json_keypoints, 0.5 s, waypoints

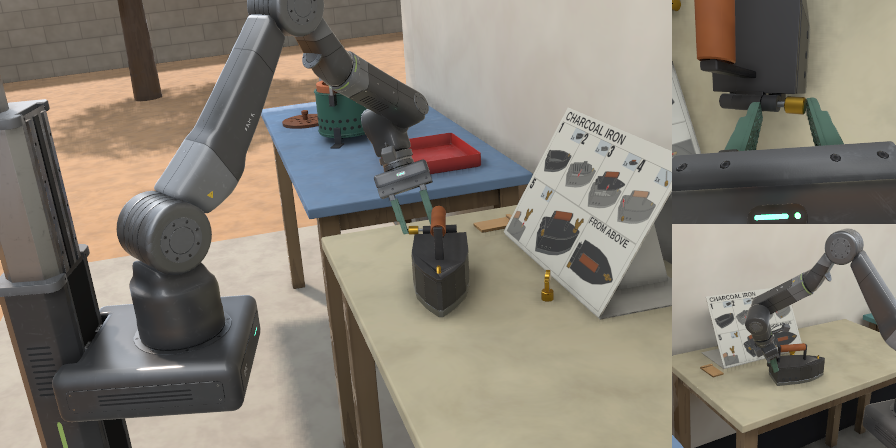R 485 319 890, 23 -40 -89, -97 -1 -25, 46. Camera 417 -1144 1469, -6 93 -36, 99 3 -10
{"arm": {"points": [457.3, 367.8, 996.0, 517.1, 319.7, 897.8, 452.8, 319.2, 881.4]}}

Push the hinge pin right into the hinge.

{"arm": {"points": [450.5, 363.9, 986.5, 509.9, 317.1, 890.3, 464.8, 314.6, 875.4]}}
